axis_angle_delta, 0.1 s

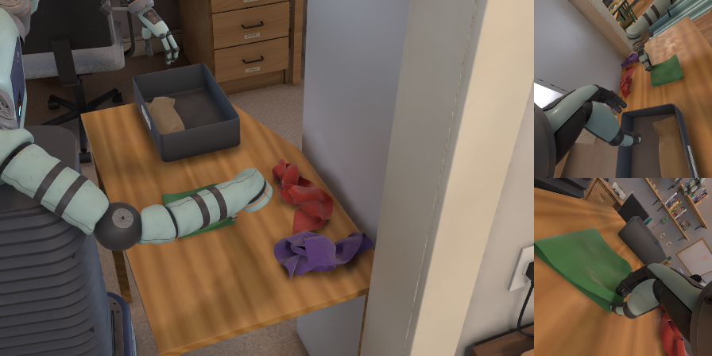R 522 -163 823, -2 14 -99, -12 98 14, 18, tips 12 24 104, 18 54 105, 4 54 105. L 410 179 1063, 0 0 -100, -70 71 0, 50, tips 12 -8 105, 18 -71 105, 3 -71 105. Base. Camera 367 -1332 1877, 16 76 -63, 98 -20 0

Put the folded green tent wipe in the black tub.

right position: 0.0 0.0 0.1; gripper: 2.4; thumb: 0.1 -0.2 0.0; index: 0.0 0.2 0.0; middle: 0.0 0.3 0.0
left position: 0.0 0.0 0.0; gripper: 5.0; thumb: 0.0 0.0 0.0; index: 0.0 0.0 0.0; middle: 0.0 0.0 0.0
